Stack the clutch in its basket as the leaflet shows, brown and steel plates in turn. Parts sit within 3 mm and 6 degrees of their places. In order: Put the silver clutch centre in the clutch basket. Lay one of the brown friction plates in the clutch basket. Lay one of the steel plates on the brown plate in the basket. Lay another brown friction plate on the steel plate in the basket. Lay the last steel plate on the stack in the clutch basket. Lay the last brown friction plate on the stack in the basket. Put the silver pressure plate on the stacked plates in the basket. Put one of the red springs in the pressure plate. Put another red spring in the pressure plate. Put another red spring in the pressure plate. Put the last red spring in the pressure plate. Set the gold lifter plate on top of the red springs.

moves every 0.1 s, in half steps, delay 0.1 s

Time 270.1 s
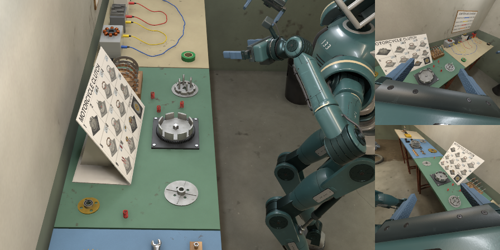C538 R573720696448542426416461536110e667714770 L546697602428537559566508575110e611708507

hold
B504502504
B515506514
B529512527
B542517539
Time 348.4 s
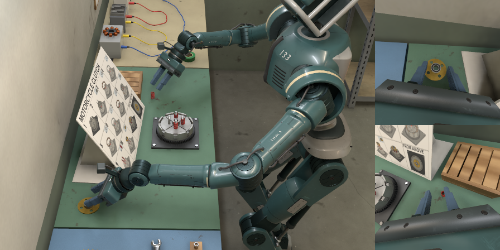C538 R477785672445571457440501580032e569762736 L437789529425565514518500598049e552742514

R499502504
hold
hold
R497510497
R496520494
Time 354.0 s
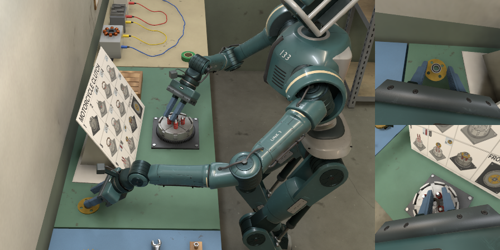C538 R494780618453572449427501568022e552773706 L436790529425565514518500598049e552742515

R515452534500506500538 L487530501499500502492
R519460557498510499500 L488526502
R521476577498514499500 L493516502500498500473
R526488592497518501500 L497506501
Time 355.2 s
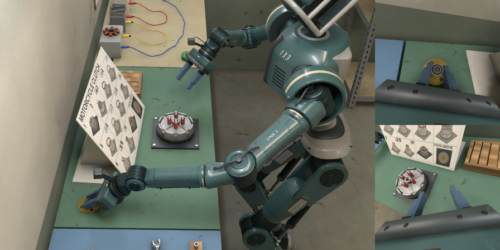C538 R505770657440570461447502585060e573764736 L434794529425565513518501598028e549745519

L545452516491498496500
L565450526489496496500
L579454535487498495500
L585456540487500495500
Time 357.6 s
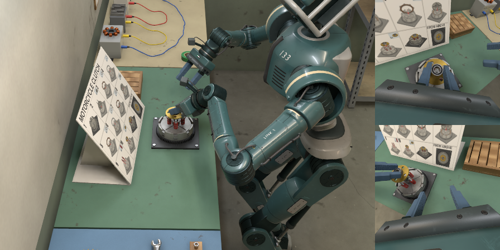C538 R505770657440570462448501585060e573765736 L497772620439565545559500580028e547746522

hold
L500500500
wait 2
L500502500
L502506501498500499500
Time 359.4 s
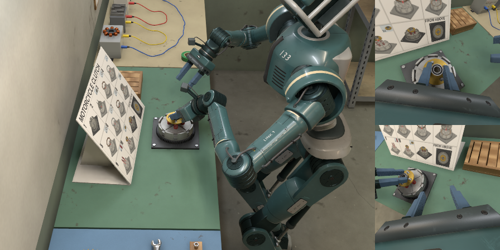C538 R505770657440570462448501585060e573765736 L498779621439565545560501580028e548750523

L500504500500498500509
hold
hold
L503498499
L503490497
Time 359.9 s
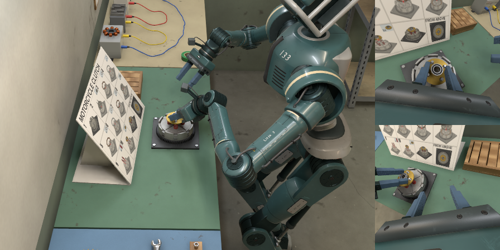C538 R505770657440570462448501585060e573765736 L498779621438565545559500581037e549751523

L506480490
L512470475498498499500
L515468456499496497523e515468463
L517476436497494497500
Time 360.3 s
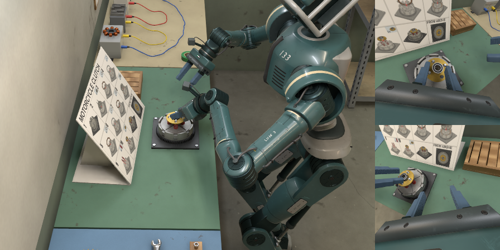C538 R505770657440570462448502585060e573765736 L500774617438565544558501581037e550746518

L515486418497490497500
L515492407498488495500
L514496404496488494500
L512498408496490494500
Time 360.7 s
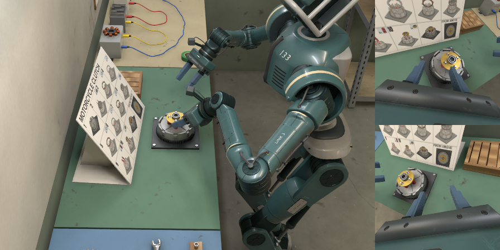C538 R505770656440570462448502585060e573765736 L504771599437568538552500585060e562740505

L511500423497492497500e561464453
L507500445499494497500e545470468
L504500467499496497500
L501500486
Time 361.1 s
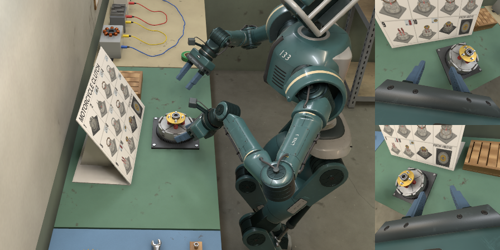C538 R505770656440570462448501585060e573764736 L506771584437570534548500588060e572735498

hold
L500500500
hold
hold
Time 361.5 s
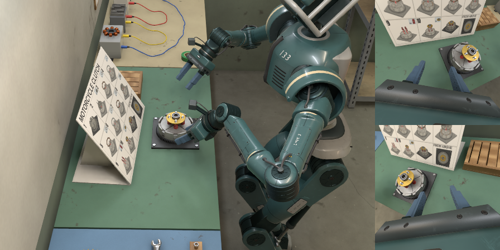C538 R505770657440570462448501585060e573765736 L506771583437571533547500588060e573734497

hold
hold
hold
hold
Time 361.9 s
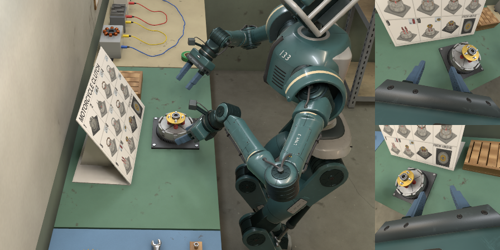C538 R505770657440570462448501585060e573765736 L506771583437571533547500588060e573734497

hold
hold
hold
hold
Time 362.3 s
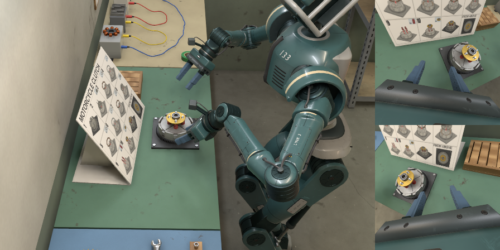C538 R505770657440570462448501585060e573765736 L506771583437571533547500588060e573734497

done
